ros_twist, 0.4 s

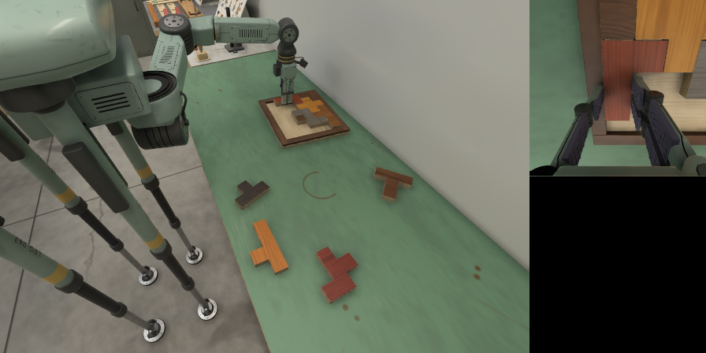R 702 266 43, 1 0 -100, -10 -100 0, 35. Base. Camera 270 -562 598, 24 62 -75, 92 -39 -2

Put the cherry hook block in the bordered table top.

twist: {linear: {x: 0.000, y: 0.000, z: -0.004}, angular: {x: -0.02, y: 0.02, z: 0.00}}
gripper: {position: 0.045}
cmd_vel: {linear: {x: 0.000, y: 0.000}, angular: {z: 0.000}}
